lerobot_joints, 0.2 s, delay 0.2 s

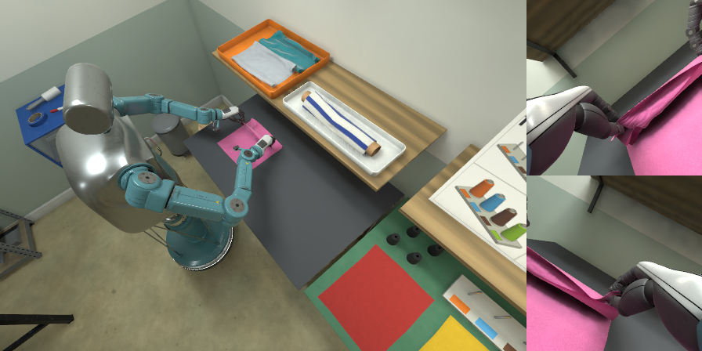R joints 54 39 -74 93 -4 -37 89, 606 -132 64, 39 30 -87, 91 4 42, 0, tips 13 51 120, 22 53 124, 4 58 126. L joints 52 30 -71 95 -7 -55 78, 597 95 65, 41 -12 -90, -90 6 -42, 0, tips 14 -42 125, 22 -50 126, 4 -46 123. Torso joints 302. Base. Camera 230 -808 1073, 21 47 -86, 79 -60 -13
{"right_j1.pos": 54.0, "right_j2.pos": 39.1, "right_j3.pos": -74.2, "right_j4.pos": 93.4, "right_j5.pos": -4.5, "right_j6.pos": -37.3, "right_j7.pos": 88.9, "right_grip.pos": 0, "right_thumb_x.pos": 13.5, "right_thumb_y.pos": 51.0, "right_thumb_z.pos": 119.7, "right_index_x.pos": 22.4, "right_index_y.pos": 53.3, "right_index_z.pos": 124.5, "right_middle_x.pos": 4.0, "right_middle_y.pos": 57.9, "right_middle_z.pos": 125.9, "left_j1.pos": 51.5, "left_j2.pos": 29.8, "left_j3.pos": -71.1, "left_j4.pos": 95.1, "left_j5.pos": -7.1, "left_j6.pos": -54.6, "left_j7.pos": 78.3, "left_grip.pos": 0, "left_thumb_x.pos": 14.3, "left_thumb_y.pos": -41.5, "left_thumb_z.pos": 125.0, "left_index_x.pos": 21.7, "left_index_y.pos": -50.0, "left_index_z.pos": 125.6, "left_middle_x.pos": 4.3, "left_middle_y.pos": -46.2, "left_middle_z.pos": 123.5, "t1.pos": 302.0, "forward.pos": 0.0, "left.pos": 0.0, "turn_left.pos": 0.0}

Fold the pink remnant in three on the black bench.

{"right_j1.pos": 60.2, "right_j2.pos": 39.5, "right_j3.pos": -76.7, "right_j4.pos": 93.5, "right_j5.pos": 2.0, "right_j6.pos": -38.2, "right_j7.pos": 86.9, "right_grip.pos": 0, "right_thumb_x.pos": 18.8, "right_thumb_y.pos": 70.4, "right_thumb_z.pos": 108.9, "right_index_x.pos": 19.4, "right_index_y.pos": 35.4, "right_index_z.pos": 115.5, "right_middle_x.pos": 4.8, "right_middle_y.pos": 45.9, "right_middle_z.pos": 119.6, "left_j1.pos": 56.3, "left_j2.pos": 29.8, "left_j3.pos": -70.8, "left_j4.pos": 95.2, "left_j5.pos": -1.2, "left_j6.pos": -56.0, "left_j7.pos": 75.2, "left_grip.pos": 0, "left_thumb_x.pos": 19.2, "left_thumb_y.pos": -77.4, "left_thumb_z.pos": 105.9, "left_index_x.pos": 18.1, "left_index_y.pos": -26.2, "left_index_z.pos": 113.3, "left_middle_x.pos": 4.8, "left_middle_y.pos": -38.6, "left_middle_z.pos": 119.0, "t1.pos": 302.0, "forward.pos": 0.0, "left.pos": 0.0, "turn_left.pos": 0.0}
